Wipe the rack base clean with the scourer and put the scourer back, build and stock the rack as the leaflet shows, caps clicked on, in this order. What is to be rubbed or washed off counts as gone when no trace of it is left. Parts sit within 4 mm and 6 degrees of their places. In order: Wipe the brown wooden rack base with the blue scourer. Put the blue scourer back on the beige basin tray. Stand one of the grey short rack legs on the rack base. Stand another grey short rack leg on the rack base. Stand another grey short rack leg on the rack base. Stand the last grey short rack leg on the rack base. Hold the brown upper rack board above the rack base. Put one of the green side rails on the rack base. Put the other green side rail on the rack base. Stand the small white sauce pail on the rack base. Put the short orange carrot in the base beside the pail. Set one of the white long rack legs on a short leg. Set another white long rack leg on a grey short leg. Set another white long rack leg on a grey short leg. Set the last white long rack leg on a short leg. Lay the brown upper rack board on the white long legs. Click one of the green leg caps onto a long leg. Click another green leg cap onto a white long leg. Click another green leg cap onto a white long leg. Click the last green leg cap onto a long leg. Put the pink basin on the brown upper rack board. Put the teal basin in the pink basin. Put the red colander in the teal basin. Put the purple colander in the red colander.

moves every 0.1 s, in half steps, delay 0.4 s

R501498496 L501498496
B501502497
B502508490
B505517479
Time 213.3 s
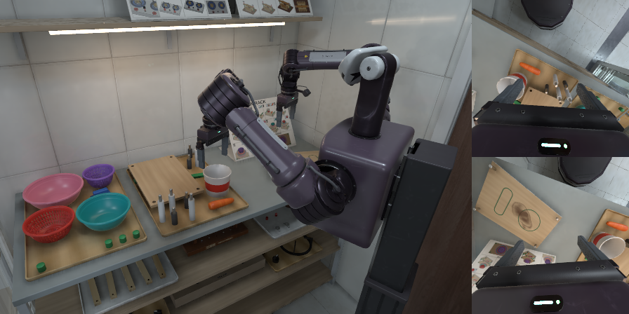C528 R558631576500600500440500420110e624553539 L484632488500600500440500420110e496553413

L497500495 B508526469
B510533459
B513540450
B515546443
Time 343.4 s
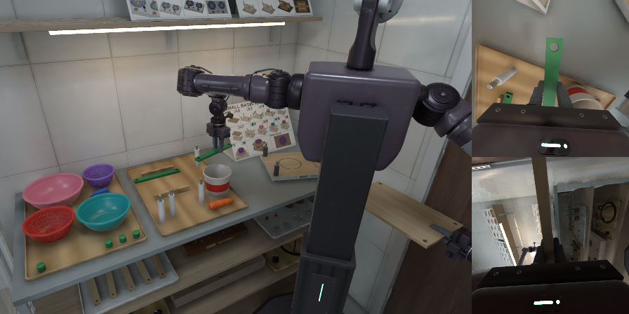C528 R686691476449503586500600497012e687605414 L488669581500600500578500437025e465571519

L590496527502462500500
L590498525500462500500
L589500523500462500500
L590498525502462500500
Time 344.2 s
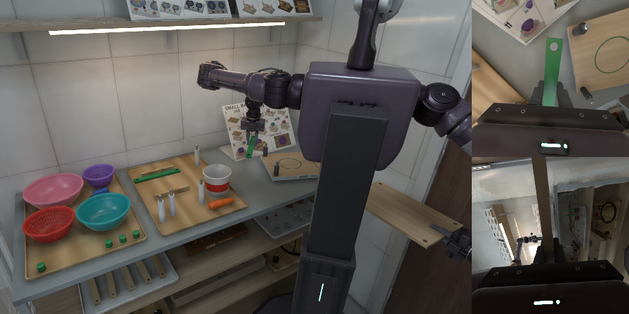C528 R686691476449503586499600497012e687605414 L528667594500600500600500491025e482573546

L522530505502490500500
L502522500
L496506499
hold
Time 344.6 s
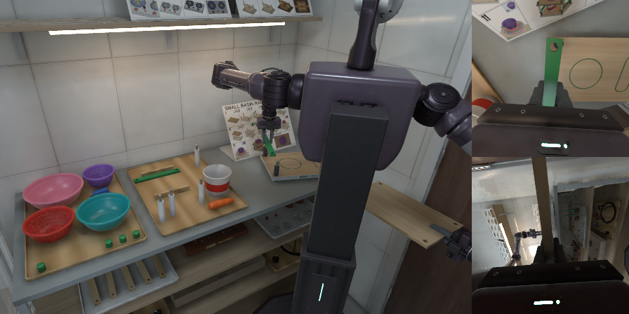C528 R686691476449503586499600497012e687605414 L546668599500600500599500516025e494575555

hold
L500500498
hold
hold
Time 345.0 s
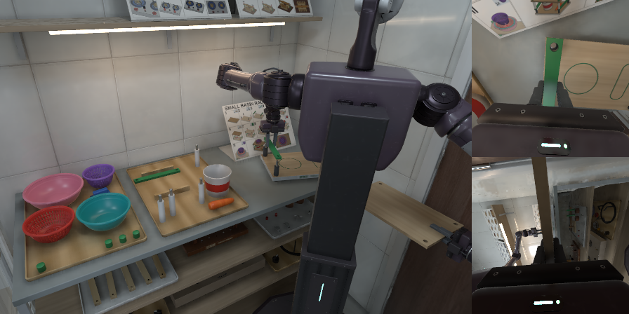C528 R686691475449503586499600497012e687605414 L547672600500600500598500518025e495576555

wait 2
L496502499
L496506501
L496510501498498500500
L498510500
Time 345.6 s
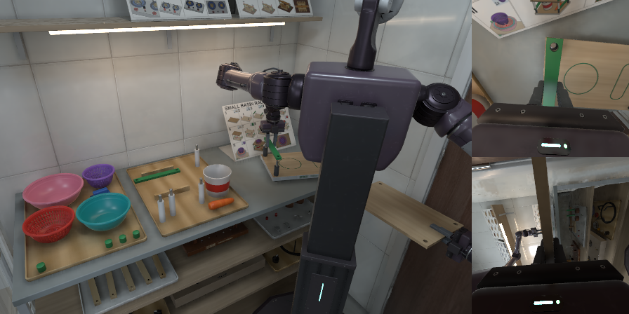C528 R686691475449503586499600497012e687605414 L547672600500600500598500518025e495576555

L498510498
L496508499
L496508499
L498510498
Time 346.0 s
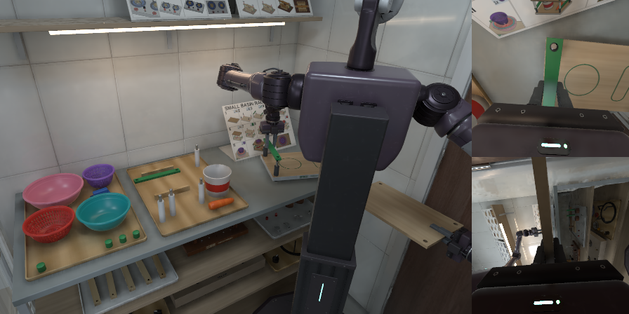C528 R686691476449503586499600497012e687605414 L547674600500600499598500519025e496577556

L500510498
L500510498
L498510498
L498510498
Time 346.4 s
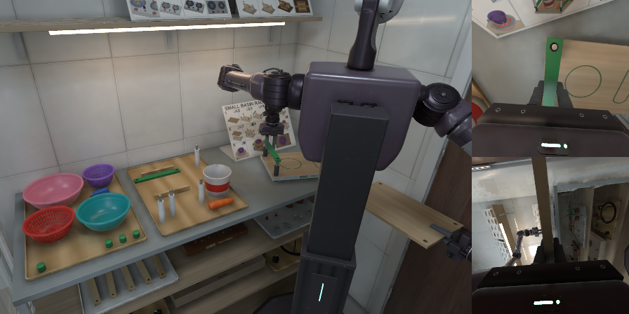C528 R686691475449503586499600497012e687605414 L547677600500600499598500519025e496578556

L498510498
L498510498
L498508498
L499508496
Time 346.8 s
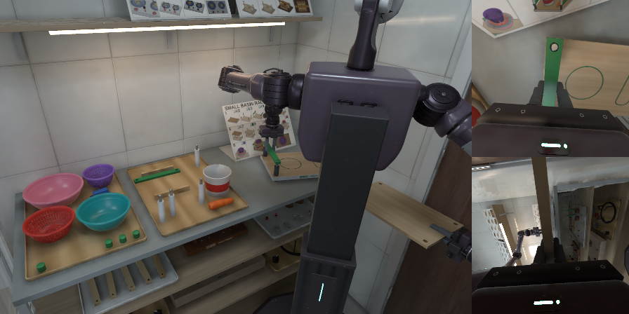C528 R686691475449503586499600497012e687605414 L547679600500600499598500519025e497579556

L497510497
L498512498
L498510498
R498498498500500500500 L498498498
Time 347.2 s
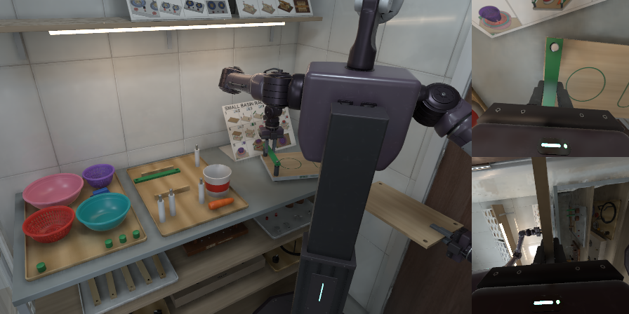C528 R686691475449503586499600497012e687605414 L547682600500600499598500519025e497580556

hold
hold
hold
hold
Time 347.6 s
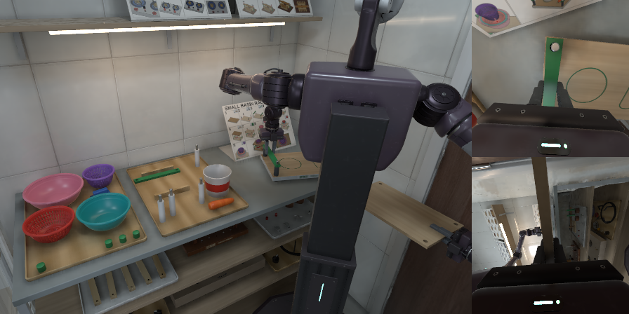C528 R686692475449504586500600495012e687605414 L547683600500600499598500519025e498581556

hold
L498498498500500500519
hold
hold
hold
